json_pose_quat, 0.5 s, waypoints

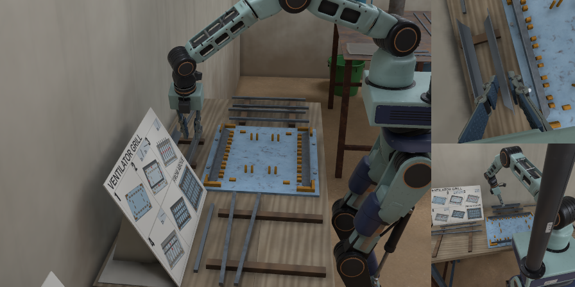R 632 112 100, 0 -35 -94, -100 0 0, 23. Base. Camera 334 1696 860, 12 -89 -45, -99 -13 -2
{"arm": {"position": [0.632, 0.112, 0.100], "rotation": [0.127, 0.695, -0.697, 0.125], "gripper": 0.023}, "base": [0.000, 0.000, 0.000]}

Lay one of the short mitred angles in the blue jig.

{"arm": {"position": [0.631, 0.066, 0.053]}}
